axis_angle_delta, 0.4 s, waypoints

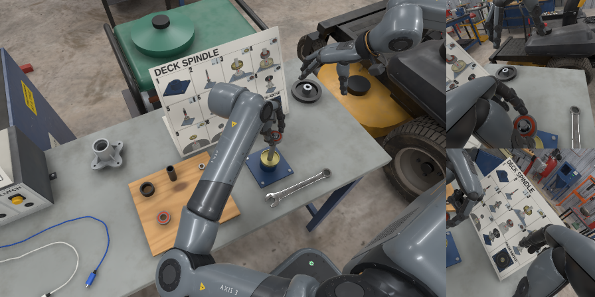R 481 -199 248, 1 0 -100, 94 35 1, 96, tips 17 -13 122, 29 106 123, 6 107 125, -18 107 121. L 461 -17 180, -41 -12 -90, -44 89 8, 21, tips 16 -18 123, 25 -67 125, 6 -45 63, -14 -43 56. Base. Camera 183 351 822, 43 -30 -85, -59 -81 -1

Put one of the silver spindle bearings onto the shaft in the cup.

right position: 0.0 0.0 0.0
left position: 0.0 0.0 -4.6; gripper: 0.6; thumb: 0.4 -2.2 -0.5; index: -0.2 2.0 -0.7; middle: 0.0 0.0 0.0; ring: 0.0 0.0 0.0
base: 0.0 0.0 0.0
